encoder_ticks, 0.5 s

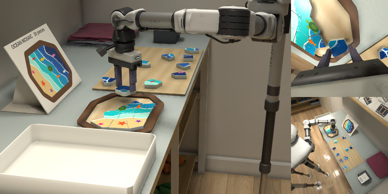R joints -56 104 92 104 76 85 -82, 736 32 69, 0 0 -100, 58 -81 0, 54. Torso joints 550. Base. Camera 939 1526 626, -16 -91 -37, -98 18 -2
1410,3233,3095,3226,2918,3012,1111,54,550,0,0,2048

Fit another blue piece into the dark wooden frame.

1389,3227,3114,3187,2926,3003,1077,48,550,0,0,2048
